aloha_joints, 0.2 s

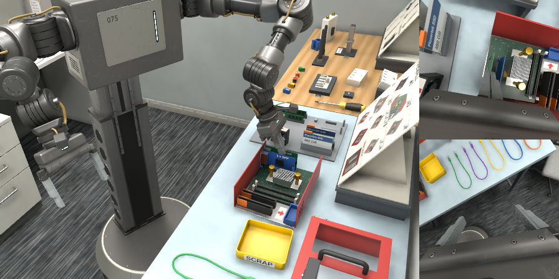R joints 98 66 -93 133 -74 -18 -37, 480 -359 233, 46 9 -88, 20 -98 0, 110. L joints 94 27 -124 109 -65 -31 16, 542 264 79, 38 18 -91, 42 -91 0, 0. Torso joints 830. Base. Camera 1223 -523 857, -66 48 -58, 61 79 -3
[1.632, 0.472, -2.164, 1.899, -1.136, -0.545, 0.276, 0.00, 1.703, 1.160, -1.631, 2.313, -1.293, -0.314, -0.650, 1.00, 0.830, 0.000, 0.000, 0.000]

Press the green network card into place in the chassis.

[1.638, 0.473, -2.162, 1.911, -1.143, -0.546, 0.285, 0.00, 1.704, 1.162, -1.631, 2.316, -1.294, -0.314, -0.649, 1.00, 0.830, 0.000, 0.000, 0.000]
